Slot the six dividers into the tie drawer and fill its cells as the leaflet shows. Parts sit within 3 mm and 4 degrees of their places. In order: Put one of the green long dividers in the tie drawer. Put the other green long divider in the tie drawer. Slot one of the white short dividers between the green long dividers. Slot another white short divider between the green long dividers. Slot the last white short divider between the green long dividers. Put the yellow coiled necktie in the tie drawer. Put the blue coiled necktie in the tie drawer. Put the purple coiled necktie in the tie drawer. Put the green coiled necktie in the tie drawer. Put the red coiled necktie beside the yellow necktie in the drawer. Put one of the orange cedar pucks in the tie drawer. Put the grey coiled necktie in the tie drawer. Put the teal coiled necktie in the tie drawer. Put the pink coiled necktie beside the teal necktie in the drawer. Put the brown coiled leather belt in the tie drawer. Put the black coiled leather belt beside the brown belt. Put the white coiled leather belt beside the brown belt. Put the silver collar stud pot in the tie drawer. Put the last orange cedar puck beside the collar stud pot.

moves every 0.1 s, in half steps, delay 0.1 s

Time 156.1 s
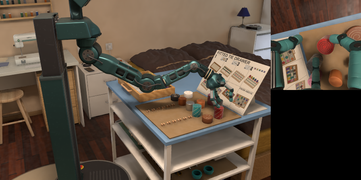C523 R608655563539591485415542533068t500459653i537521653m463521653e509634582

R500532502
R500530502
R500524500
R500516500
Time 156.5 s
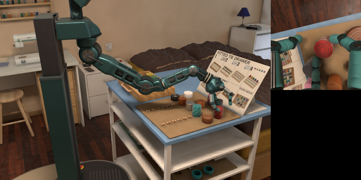C523 R608660563540590485415543532068t500459653i537521653m463521653e507636582

R500510500
hold
R500502500
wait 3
R500504500500502500500t500506500i495497500m505497500
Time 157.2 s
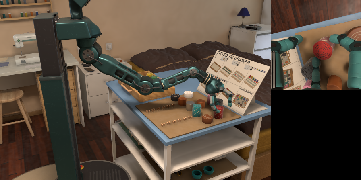C523 R608661563540590485415543532068t500459653i537521653m463521653e507637582

Rt500512500i490494500m510494500
Rt500503499i496497499m504498499
Rt500508498i489494497m511494497
Rt500512496i483490494m517490494
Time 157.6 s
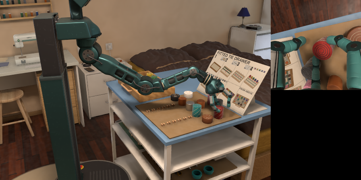C523 R608662563540590484416543533053t500467653i531518653m469518653e507637582

Rt500515495i480489492m520489492
Rt500509497m519489493
R500496500t500503499
R500472500
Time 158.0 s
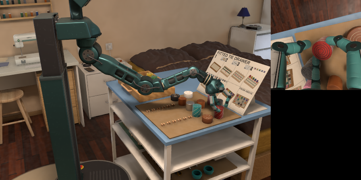C523 R608662563540590484416543533042t500481648i529517652m471517652e507637582

R497444503
R489420518502498500500i482490493
R479410536501496502500m518490493
R464420563500494502500
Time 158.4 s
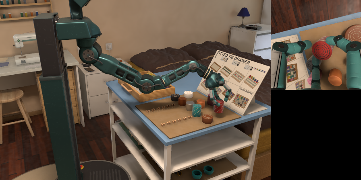C523 R607651565540591485416543533042t500481648i529517652m471517652e508634583

R450442589500492500500t500499500
R440472605500490500500
R439490609500490502500
R436502610500490502500t500501500
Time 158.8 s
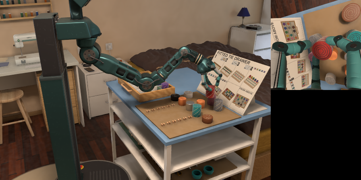C523 R597637582541590487414543528042t500480648i529517652m471517652e507636591

R436504610500490502500t500501500
R436504612500490502500
R435504614501490502500
R436504612501490502500
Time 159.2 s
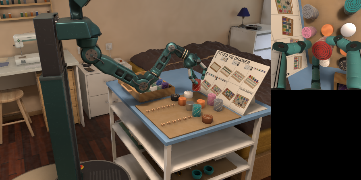C523 R583637606542590490412543521042t500481648i529517652m471517652e500643604

R436504610500490502500t500499500
R436504612500488502500
R436502612500488500500i483490493
R436502610500490500500i482490493
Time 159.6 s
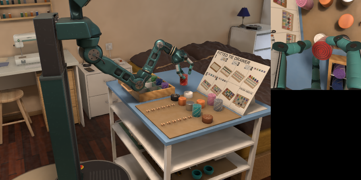C523 R569637630542591493410542514042t500480648i529517652m471517652e493645617

R436502610500490502500t500501500
R438504611501490502500
R438502611502490500500
R437502608500488500500
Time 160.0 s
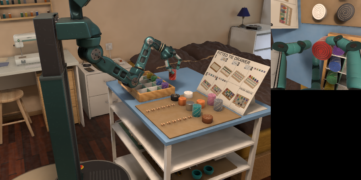C523 R555637654542591497410542507042t500480648i529517652m471517652e484645630

R436502610500488500500
R436502610500490500500t500499500
R436502610500490500500i483490493
R436502610500488500500
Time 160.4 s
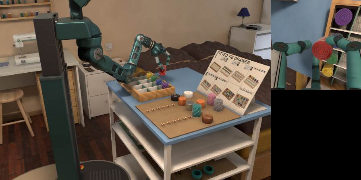C523 R541637678542591500409542499042t500480648i529517652m471517652e475642641

R438502611502488500500i482490493
R436504610502490500500t500501500
R437510606500490500500
R444524597500490500500
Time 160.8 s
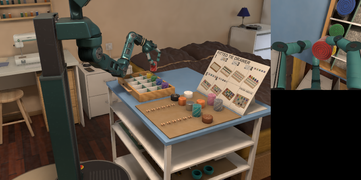C523 R527637702542591503410542492042t500480648i529517652m471517652e465636652

R451536585502492500500
R468544556502494500500
R482544531502496500500t500499500
R493532511i483490493
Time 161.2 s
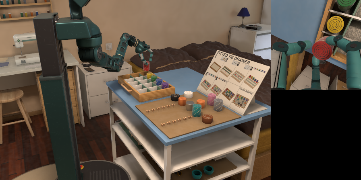C523 R517644720542591505410542487041t500481648i529517652m471517652e458630658

Ri483490494m517490494
Ri482490493m518490493
Rt500501500
hold
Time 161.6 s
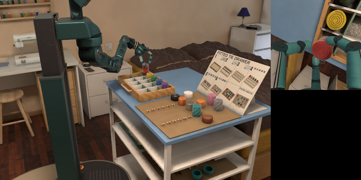C523 R516648721542591506410542487042t500480648i529517652m471517652e458631658

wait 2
R500500498t500499500
Ri483490493
Rm517490494
Ri482490493m518490493
Rt500501500
R502508500
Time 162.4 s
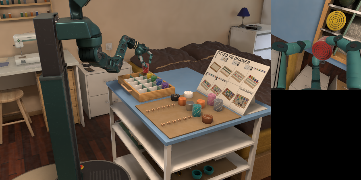C523 R516647721542591506410542487042t500480648i529517652m471517652e458632658

R502520500
R502534500
R500546500t500499500
R500548500
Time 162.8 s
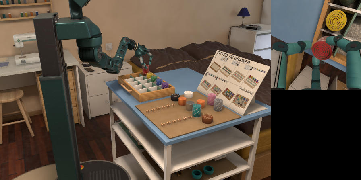C523 R516651721542591506410542487041t500481648i529517652m471517652e458633657

R500538500i483490493m517490493
R500528500i482490493m518490493
R500518500t500501500
R500510502
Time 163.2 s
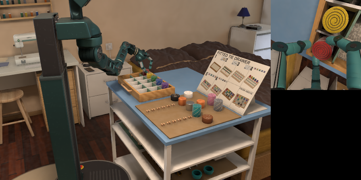C523 R516659721542591506410542487042t500480648i529517652m471517652e457636655

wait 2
Rt500499500
Ri483490493
Rt500497501i485491495m515491495
Rt500490503i493496498m507496498
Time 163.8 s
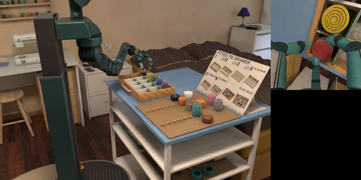C523 R516660721542591506410542487042t500480648i529517652m471517652e457636655

Rt500482504i503502500m497502500
Rt500482503i507504500m493504500
Ri507504500m493504500
hold
